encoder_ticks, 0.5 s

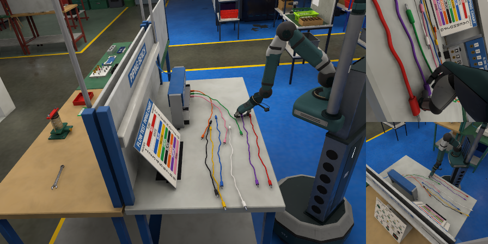R joints -34 39 135 -38 -38, 438 248 -2, 38 -19 -91, 45 89 0, 10, tips 17 29 106, 18 64 107, 6 43 75. Torso joints 680. Base. Camera -513 1388 964, 68 -48 -55, -63 -78 -9
1657,2495,3583,1616,1621,10,17,29,106,18,64,107,6,43,75,680,0,0,2048

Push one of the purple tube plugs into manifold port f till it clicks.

1657,2497,3583,1617,1620,1,17,35,106,18,57,108,6,43,74,680,0,0,2048
